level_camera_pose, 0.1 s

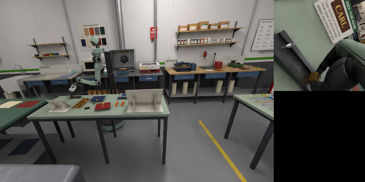R -1064 685 1633, -46 89 1, -6 -1 -100, 8, tips 20 37 148, 21 74 150, 8 54 76, -13 51 67. Base. Camera 730, -2 38 93, 100 6 0
R234671658454589501494499400008t500500500i500500500m500500500r500500500 B500500500

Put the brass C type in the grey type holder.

R233673658454589501494498400000t501514496i502486496r500499501
